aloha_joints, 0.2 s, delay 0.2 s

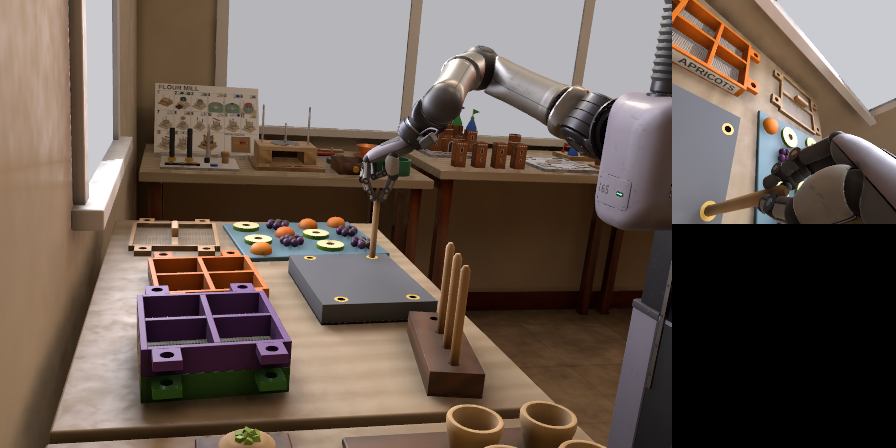R joints 126 58 55 125 -115 -82 97, 470 -198 155, -2 -5 -100, 86 -51 1, 3, tips 13 31 105, 20 46 105, 5 48 106, -9 36 47. Torso joints 791. Base. Camera 850 1002 420, -24 -94 -25, -97 23 7
[2.203, 1.013, 0.958, 2.187, -2.001, -1.440, 1.692, 0.04, 0.013, 0.031, 0.105, 0.020, 0.046, 0.105, 0.005, 0.048, 0.106, -0.009, 0.036, 0.047, 0.791, 0.000, 0.000, 0.000]

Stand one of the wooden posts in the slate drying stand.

[2.204, 1.014, 0.958, 2.186, -2.000, -1.440, 1.690, 0.05, 0.013, 0.030, 0.105, 0.020, 0.047, 0.105, 0.005, 0.049, 0.106, -0.009, 0.036, 0.047, 0.791, 0.000, 0.000, 0.000]
